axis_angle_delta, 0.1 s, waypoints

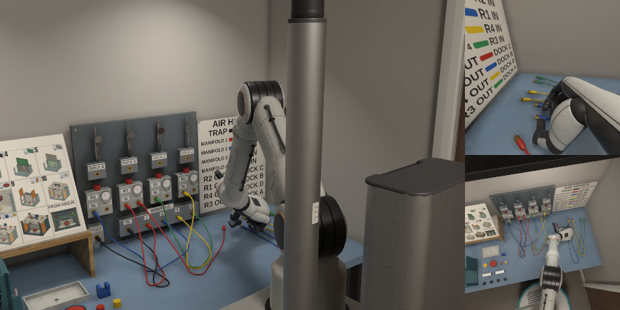R 713 -387 22, 57 -12 -81, -20 -98 0, 10, tips 24 44 154, 25 90 157, 9 62 105, -14 57 93, -31 56 84. Base. Camera -507 652 689, 75 -61 -25, -63 -77 -1

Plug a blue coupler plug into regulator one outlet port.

position: -0.2 -0.3 -1.8; gripper: 1.0; thumb: 0.0 0.0 0.0; index: 0.0 -0.1 0.0; middle: 0.0 0.0 0.0; ring: 0.0 0.1 -0.1; little: 0.1 0.0 -0.1
base: 0.0 0.1 0.0
